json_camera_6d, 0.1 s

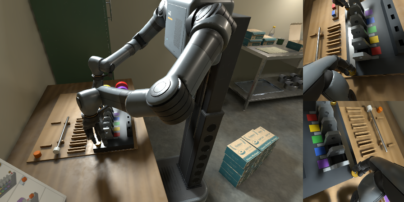R -271 -17 1028, 35 48 81, -61 77 -19, 96, tips 17 -10 123, 29 104 124, 6 103 125, -13 41 66. L -222 178 747, 29 94 15, 58 -5 -81, 96, tips 17 10 123, 29 -103 125, 6 -102 125, -13 -40 67. Base. Camera 673, 2 -83 -56
{"right": {"position": [-0.271, -0.017, 1.028], "rotation": [0.712, 0.423, -0.561, -0.607, 0.772, -0.189], "gripper": 0.096, "thumb": [0.017, -0.010, 0.123], "index": [0.029, 0.104, 0.124], "middle": [0.006, 0.103, 0.125], "ring": [-0.013, 0.041, 0.066]}, "left": {"position": [-0.222, 0.178, 0.747], "rotation": [0.758, -0.327, 0.565, 0.583, -0.051, -0.811], "gripper": 0.096, "thumb": [0.017, 0.010, 0.123], "index": [0.029, -0.103, 0.125], "middle": [0.006, -0.102, 0.125], "ring": [-0.013, -0.040, 0.067]}, "base": [0.000, 0.000, 0.000]}

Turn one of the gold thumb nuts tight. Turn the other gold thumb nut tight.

{"right": {"position": [-0.261, -0.003, 1.015], "rotation": [0.261, 0.557, -0.788, -0.780, 0.603, 0.167], "gripper": 0.096, "thumb": [0.017, -0.010, 0.123], "index": [0.029, 0.104, 0.124], "middle": [0.006, 0.110, 0.124], "ring": [-0.013, 0.041, 0.066]}, "left": {"position": [-0.241, 0.191, 0.742], "rotation": [0.983, -0.075, 0.169, 0.176, 0.093, -0.980], "gripper": 0.096, "thumb": [0.017, 0.010, 0.123], "index": [0.030, -0.110, 0.122], "middle": [0.006, -0.109, 0.124], "ring": [-0.013, -0.040, 0.067]}, "base": [0.000, 0.000, 0.000]}
